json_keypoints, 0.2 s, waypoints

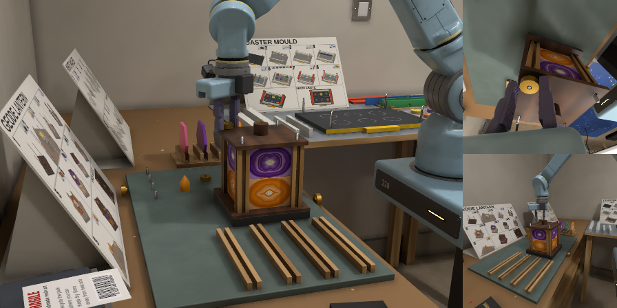R 548 -38 180, 0 -1 -100, -87 -50 0, 30. Base. Camera 806 905 406, -25 -92 -29, -97 26 0
{"arm": {"points": [548.3, -37.0, 300.0, 569.6, -25.3, 179.9, 526.6, -50.0, 180.1]}, "base": [0.0, 0.0, 0.000]}

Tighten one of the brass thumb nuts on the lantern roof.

{"arm": {"points": [551.0, -38.7, 300.0, 570.5, -22.9, 180.1, 531.6, -53.7, 179.9]}, "base": [0.0, 0.1, 0.000]}
